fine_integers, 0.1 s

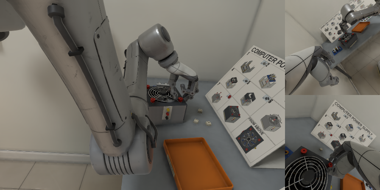R 541 -212 111, 3 -3 -100, 68 -74 4, 20, tips 15 32 134, 26 68 135, 6 68 135, -11 43 71. L 502 258 270, 0 -1 -100, -56 83 0, 49, tips 13 -18 134, 25 -84 135, 6 -84 135, -11 -84 131. Base. Camera -1 -447 438, 69 52 -50, 63 -77 7
54100,-21206,11141,28907,11260,226,2035,1544,3157,13412,2553,6793,13541,638,6830,13513,-1087,4309,7147,50176,25774,26999,9164,-30030,77,4920,1331,-1847,13399,2477,-8389,13546,635,-8383,13517,-1128,-8437,13129,0,0,0

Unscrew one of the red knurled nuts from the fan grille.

54160,-21268,10986,28647,11678,261,1254,1644,3559,13410,2552,6307,13540,638,6333,13514,-1088,4301,7147,50218,25737,26982,9163,-30026,72,4942,1310,-1820,13400,2473,-8389,13516,682,-8381,13526,-1131,-8388,13126,3,-1,1
